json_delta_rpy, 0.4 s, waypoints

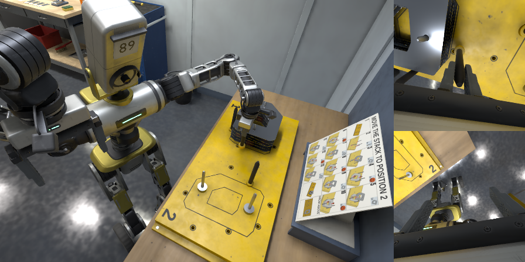R 332 -229 465, 0 0 -100, 0 -100 0, 110. L 339 392 149, -7 17 -98, 35 -92 -18, 18. Base. Camera 675 -241 814, -50 50 -70, 68 73 4

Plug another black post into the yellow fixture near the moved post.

{"right": {"position": {"x": -0.2, "y": 0.0, "z": 0.0}}, "left": {"position": {"x": 95.4, "y": -17.2, "z": 4.3}, "rotation": {"roll": -4.6, "pitch": -2.1, "yaw": 0.1}, "grip": 0.00}}
